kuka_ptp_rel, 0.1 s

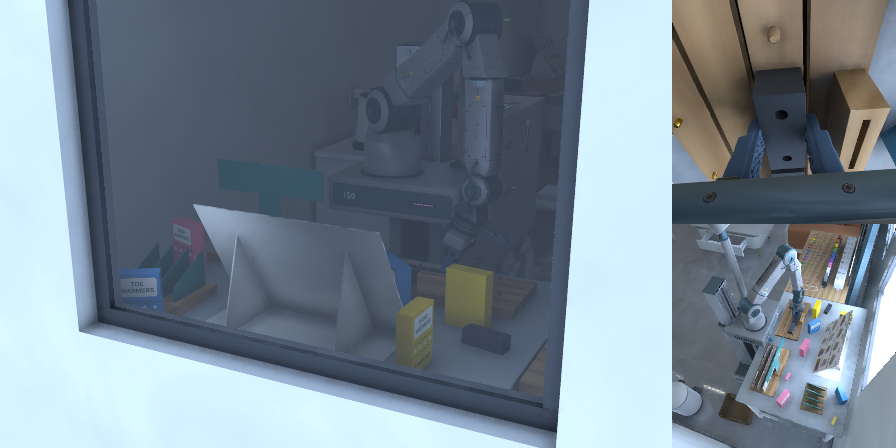R joints -58 49 -4 126 -22 23 -12, 276 233 830, 0 -34 -94, 100 0 0, 33. Torso joints 613. Base. Camera 2007 884 1507, -84 -45 -29, -47 88 -1

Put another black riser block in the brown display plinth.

PTP_REL {A1 0.03, A2 0.01, A3 0.03, A4 -0.01, A5 0.13, A6 0.09, A7 0.11}
GRIP(45.1)
